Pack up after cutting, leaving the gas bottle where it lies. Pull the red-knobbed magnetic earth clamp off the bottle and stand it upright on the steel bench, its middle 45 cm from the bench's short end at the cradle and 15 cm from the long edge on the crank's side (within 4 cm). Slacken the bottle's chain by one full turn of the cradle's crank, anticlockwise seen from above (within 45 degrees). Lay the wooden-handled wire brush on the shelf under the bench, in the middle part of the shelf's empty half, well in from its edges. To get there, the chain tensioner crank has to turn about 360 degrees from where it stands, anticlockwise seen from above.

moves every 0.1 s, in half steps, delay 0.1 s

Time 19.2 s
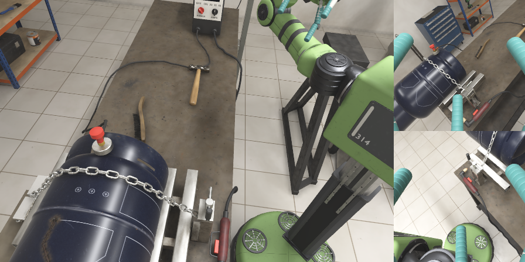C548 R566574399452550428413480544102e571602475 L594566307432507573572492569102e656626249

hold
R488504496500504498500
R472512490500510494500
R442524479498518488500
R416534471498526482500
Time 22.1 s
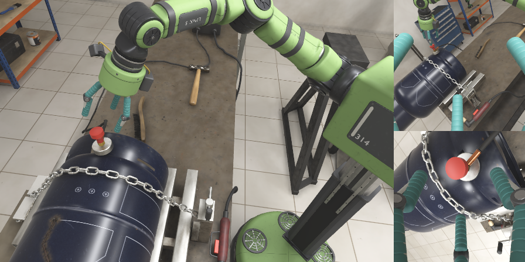C548 R456616360459590487516521596075e536572409 L594566307432507573572492569102e656626249

hold
R498502500500500500493
R490520498
R480540494500500500484
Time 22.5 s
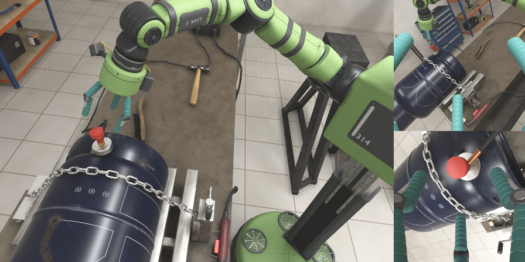C548 R456615360458590487516522596070e536572409 L594566307432507573572492569102e656626249

R472560490
R466568489500500500492
R466568489
R470558492
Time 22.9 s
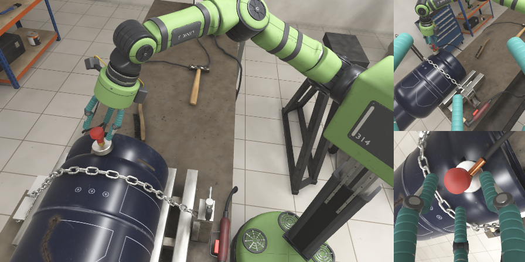C548 R452625359459590487516522596052e534576406 L594566307432507573572492569102e656626249

R480540494
hold
hold
R502498500500500500460
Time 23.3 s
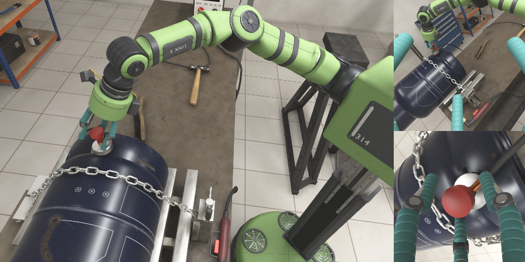C548 R448631358459590487516522596052e531581403 L594566307432507573572492569102e656626249

R502498500500500500460
R500500500500500500460
R500502500500500500465
hold
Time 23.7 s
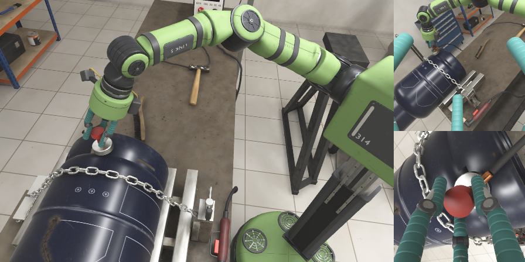C548 R449631358458590487516522596032e531581403 L594566307432507573572492569102e656626249

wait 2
R498486502
R496470508
R502460522500498502500
R515462540500496502500
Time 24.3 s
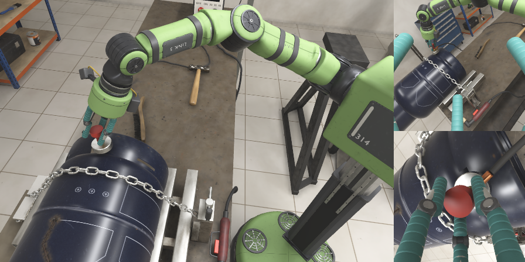C548 R448629359459590487516522596032e532581403 L594566307432507573572492569102e656626249

R537478573502490504500
R553494597502486504500e528476638
R564508613502484504500
R568518617502482504500
